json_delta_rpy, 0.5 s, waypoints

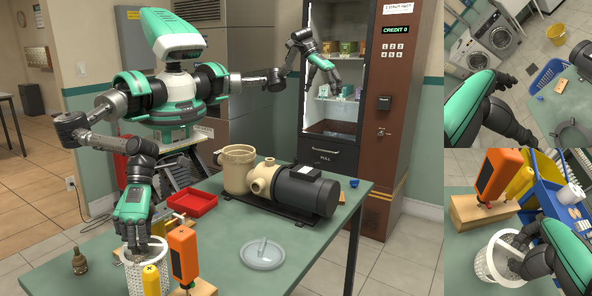R 589 -488 130, 0 -1 -100, 68 -73 0, 16, tips 15 31 124, 24 62 125, 6 63 125, -10 40 66, -21 39 59. L 543 307 368, 0 0 -100, -100 0 0, 96, tips 15 12 123, 21 -106 124, 4 -106 125, -13 -107 122, -28 -104 102. Base. Camera 1170 -755 573, -70 63 -33, 67 74 -4

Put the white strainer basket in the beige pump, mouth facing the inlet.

{"right": {"position": {"x": 0.0, "y": 0.1, "z": 0.2}, "grip": 0.07, "thumb": {"thumb_x": -0.1, "thumb_y": 4.4, "thumb_z": 1.3}, "index": {"index_x": 0.1, "index_y": -6.8, "index_z": 0.7}, "middle": {"middle_x": 0.0, "middle_y": -7.5, "middle_z": 1.0}, "ring": {"ring_x": 0.0, "ring_y": 0.1, "ring_z": 0.8}, "little": {"little_x": 0.0, "little_y": -0.1, "little_z": 1.1}}}
